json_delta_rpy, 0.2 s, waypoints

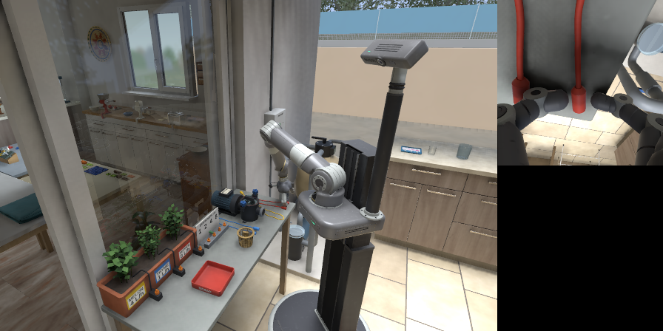R 4 -531 4, -14 9 -99, -52 -85 0, 26, tips 0 -26 157, 30 124 157, 0 23 159, -30 125 157. Base. Camera 695 963 1018, -25 -88 -41, -96 28 -1

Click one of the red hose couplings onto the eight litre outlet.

{"arm": {"position": {"x": 0.0, "y": 0.0, "z": -4.0}, "rotation": {"roll": 0.0, "pitch": 0.0, "yaw": 3.3}, "thumb": {"thumb_x": 0.0, "thumb_y": -0.3, "thumb_z": 0.7}, "index": {"index_x": 0.0, "index_y": 0.3, "index_z": -0.3}, "middle": {"middle_x": 0.0, "middle_y": 0.6, "middle_z": 0.5}, "ring": {"ring_x": 0.0, "ring_y": 0.4, "ring_z": 0.0}}, "base": {"forward": -0.2, "left": 0.0, "turn_left": 0.0}}
